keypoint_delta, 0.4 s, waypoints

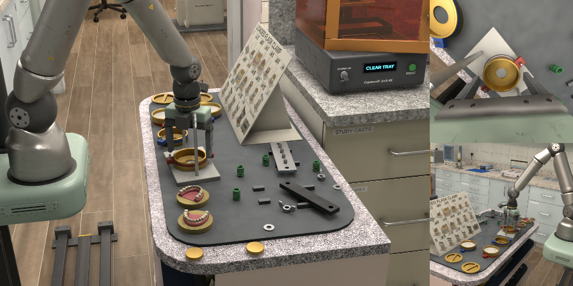R -83 680 1354, 0 100 0, 93 0 -36, 97. Base. Camera 741, -1 44 90, 100 3 0

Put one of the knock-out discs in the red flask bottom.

R502421467 B500500500
